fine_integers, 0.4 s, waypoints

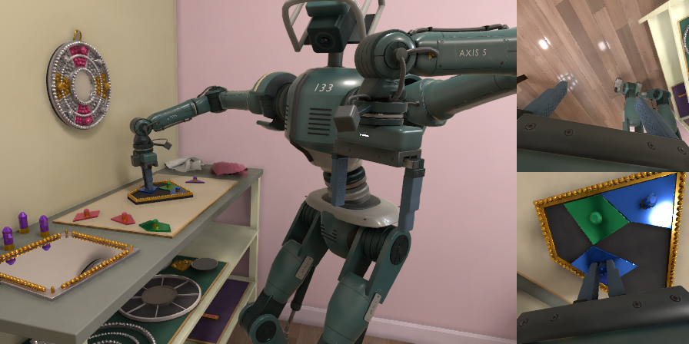R 354 -554 39, -9 0 -100, -5 100 0, 14. L 352 414 235, 0 0 -100, 0 -100 0, 110. Base. Camera 778 755 407, -55 -80 -23, -83 56 3
35385,-55430,3922,719,-30458,2,1380,35204,41385,23550,31415,5,1,11000,0,0,0

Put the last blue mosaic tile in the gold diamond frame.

35420,-55493,3616,731,-30465,-2,860,35198,41385,23553,31416,5,2,11000,-11,-16,-1
